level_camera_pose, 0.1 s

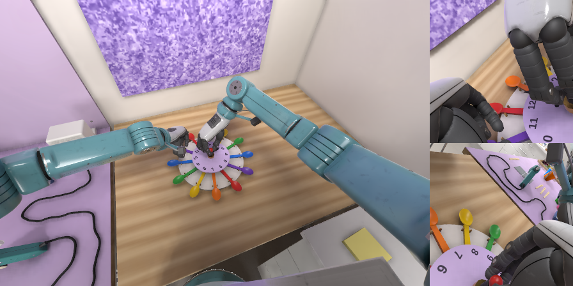R -13 509 385, -3 100 -2, -87 -3 -48, 5, tips 14 37 125, 24 56 126, 6 57 125. L -104 532 400, 21 98 1, -15 4 -99, 6, tips 18 -32 106, 18 -62 108, 6 -44 74. Base. Head -9 51. Camera 578, 0 78 63, 100 0 0
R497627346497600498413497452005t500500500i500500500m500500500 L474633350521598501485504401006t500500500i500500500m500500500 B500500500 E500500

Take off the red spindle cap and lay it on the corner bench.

R496627346497600498413497452000t503513496i498493497m500497499 L474633350522598501484504401006m500500501
